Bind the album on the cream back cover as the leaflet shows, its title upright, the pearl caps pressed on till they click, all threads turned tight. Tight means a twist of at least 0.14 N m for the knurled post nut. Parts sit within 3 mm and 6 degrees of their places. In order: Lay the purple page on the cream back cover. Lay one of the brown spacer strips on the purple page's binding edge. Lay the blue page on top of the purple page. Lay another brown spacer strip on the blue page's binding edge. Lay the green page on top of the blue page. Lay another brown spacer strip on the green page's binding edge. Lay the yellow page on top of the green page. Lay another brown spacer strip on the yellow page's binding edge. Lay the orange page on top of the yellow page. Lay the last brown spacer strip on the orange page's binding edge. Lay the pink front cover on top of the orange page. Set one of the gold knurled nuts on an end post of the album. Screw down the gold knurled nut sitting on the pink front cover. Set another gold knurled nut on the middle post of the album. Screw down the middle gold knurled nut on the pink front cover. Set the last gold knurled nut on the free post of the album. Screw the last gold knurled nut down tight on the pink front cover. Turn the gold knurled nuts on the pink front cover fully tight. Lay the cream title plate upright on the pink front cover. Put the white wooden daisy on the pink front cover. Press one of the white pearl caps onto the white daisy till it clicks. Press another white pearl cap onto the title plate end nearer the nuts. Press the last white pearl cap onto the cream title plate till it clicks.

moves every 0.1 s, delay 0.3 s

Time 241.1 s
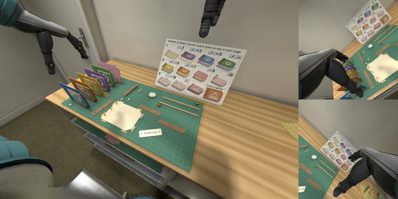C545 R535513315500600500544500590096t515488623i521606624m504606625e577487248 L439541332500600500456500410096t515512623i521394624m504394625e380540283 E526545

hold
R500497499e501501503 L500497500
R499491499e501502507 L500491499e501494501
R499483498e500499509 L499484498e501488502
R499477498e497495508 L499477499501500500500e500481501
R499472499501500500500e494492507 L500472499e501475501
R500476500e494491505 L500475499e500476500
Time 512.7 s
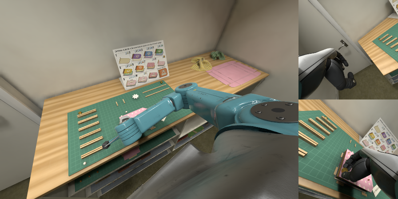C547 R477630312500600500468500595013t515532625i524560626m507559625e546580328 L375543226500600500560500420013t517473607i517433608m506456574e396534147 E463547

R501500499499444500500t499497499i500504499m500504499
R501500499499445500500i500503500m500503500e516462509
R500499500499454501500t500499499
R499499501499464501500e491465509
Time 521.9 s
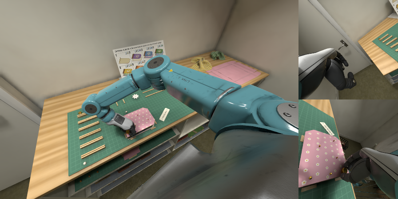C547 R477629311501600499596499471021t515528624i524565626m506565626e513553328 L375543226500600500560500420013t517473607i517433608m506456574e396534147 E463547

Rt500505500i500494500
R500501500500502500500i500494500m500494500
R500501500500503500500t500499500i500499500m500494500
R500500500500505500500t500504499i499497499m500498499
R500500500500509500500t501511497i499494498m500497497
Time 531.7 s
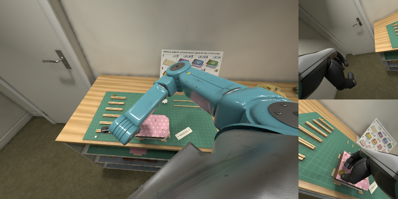C547 R490624313500600500530499595025t515527624i524567626m506567626e535562335 L375542226500600500560500420013t517473607i517433608m506456574e396534147 E463547

R501500500 B499497506
R501499500500501500500 B499498504
B500499503
hold
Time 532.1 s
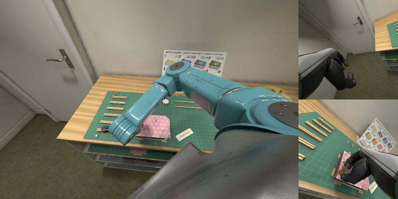C548 R491625312500600500533500594025t515527624i524567626m506567626e534561334 L375542226500600500560500420013t517473607i517433608m506456574e396534147 E463547

hold
hold
hold
hold
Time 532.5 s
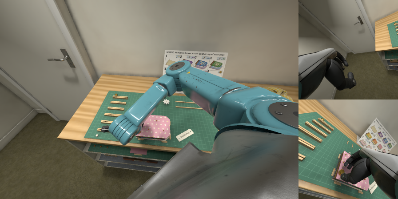C547 R491624312500600500534500594025t515527624i524567626m506567626e534561335 L375542226500600500560500420013t517473607i517433608m506456574e396534147 E463547

R500499500 L500503500
Re496497503 L500506500e501503499
Re494496505 L500510500e501507499
Re493498506 L499513501e502509499
Re493499506 L499515501e503509497
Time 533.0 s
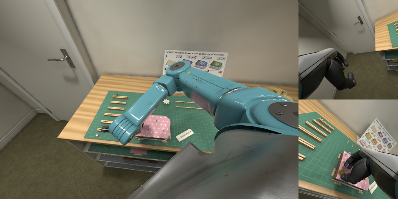C547 R491624312500600500534500594025t515527624i524567626m506567626e534561335 L375543226500600500560500420013t517473607i517433608m506456574e396534146 E463547

Re493500506 L500518500e504510497
Re492499506 L500519500e505510496
R500499500e492499506 L500520500e506510496
Re492500506 L500520500e507510496
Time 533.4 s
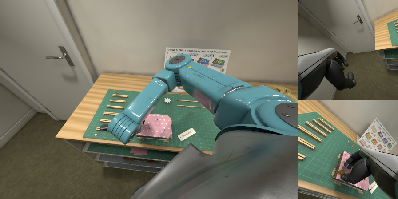C547 R492619311500600500534500594025t515527624i524567626m506567626e532555335 L376543225500600500560500420013t517473607i517433608m506456574e399532144 E463547

Re492501506 L500520500e507511497
R500500500e493501505 L500519500e506511498
Re494501504 L500517500e506510498
Re495501503 L500515499e506508498
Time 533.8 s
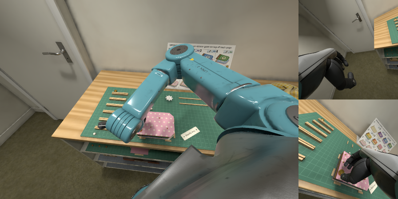C547 R494610308500600500534500594025t515527624i524567626m506567626e531546336 L378543223500600500560500420013t517473607i517433608m506456574e403528139 E463547

R500501500e496502503 L501513499e506507498
Re497501502 L500510499e505504498
Re498501501 L500507500e504502499
L501503500e503499499
